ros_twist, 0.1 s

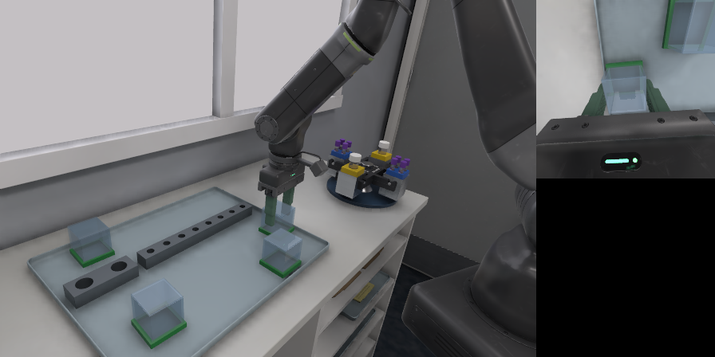R 456 232 868, 0 0 -100, -49 87 0, 53. Base. Camera -130 561 1264, 81 -41 -42, -41 -91 8

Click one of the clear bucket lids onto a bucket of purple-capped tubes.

twist: {linear: {x: -0.002, y: 0.002, z: 0.030}, angular: {x: 0.00, y: 0.00, z: 0.00}}
gripper: {position: 0.043}
cmd_vel: {linear: {x: 0.000, y: 0.000}, angular: {z: 0.00}}
